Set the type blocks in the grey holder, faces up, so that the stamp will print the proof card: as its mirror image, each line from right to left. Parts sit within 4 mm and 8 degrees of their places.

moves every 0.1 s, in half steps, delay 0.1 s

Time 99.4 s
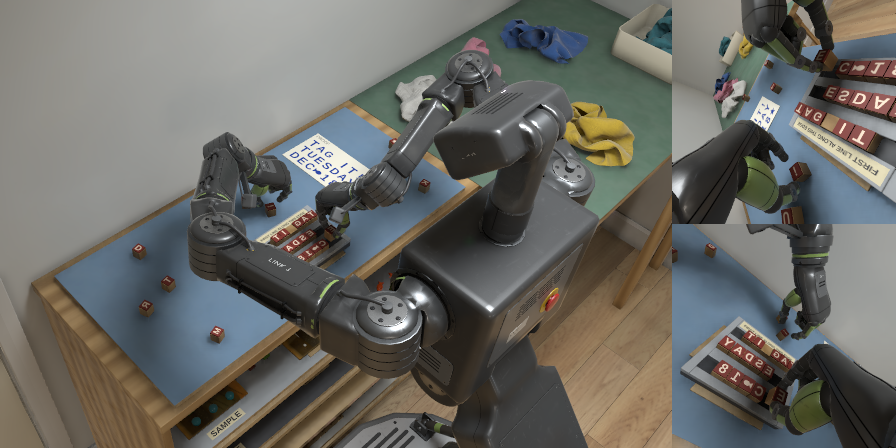C547 R517783510499600501429498570007t516530624i516560625m506545563r490542556l478541551e581714549 L483788535490597523408500461014t515474624i515433626m506456574r490460566l479461560e469726445

R496520496 L503512500t500495500i500507500
R497516494 L501504499t500496500i500507500
R499512496 Lt500499500i500503499
R500506497 Lt500494498i501508497m500501499r500500499l500500499
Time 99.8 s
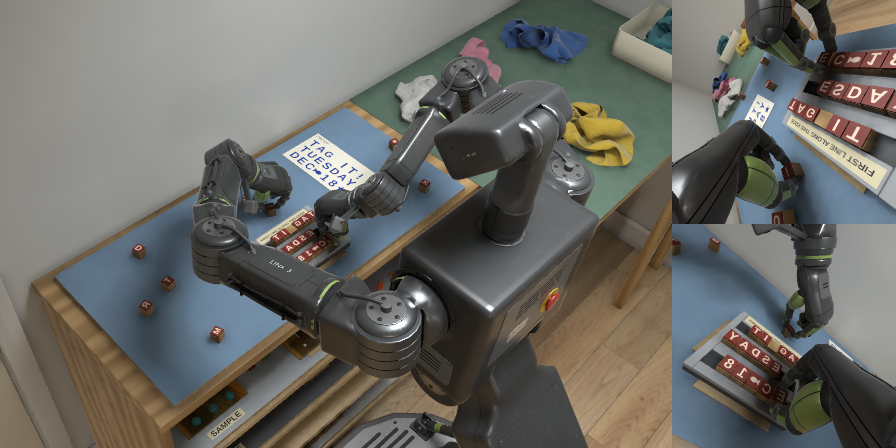C547 R516788510498600501428498570007t516530624i516560625m506545563r490542556l478541551e580717549 L483791535490597523408500461008t515470625i515438627m506456574r490460566l479461560e469727445

Lt501488496i502513495m500500497r500500497l501500497
Lt502485495i503514495
Li502513495m500500497r500500497l501499497
Lt502485495i503514495m500500497r500500497l501499497
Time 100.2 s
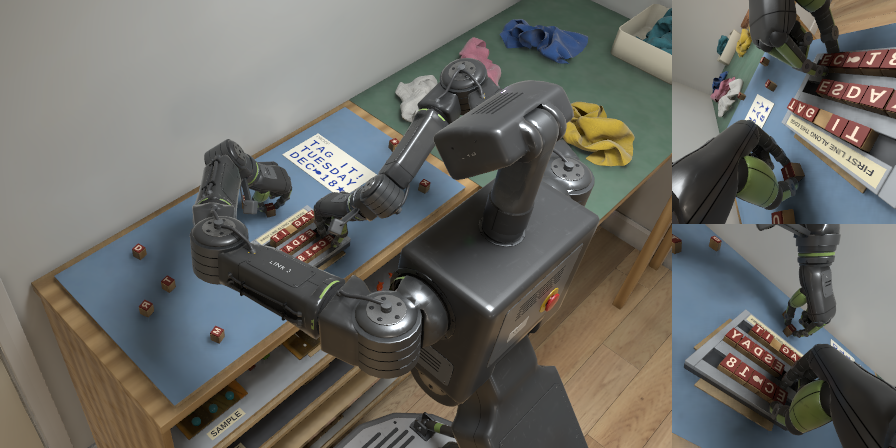C547 R516788510498600501428498570007t516530624i516560625m506545563r490542556l478541551e580717549 L483791535490597523408500461007t515470624i516440626m506456572r490460563l479461557e469727445

Lm500500497
Lm500500497r500500497l500500498
L503496500i501515495m500500497r500499497l500500498
hold
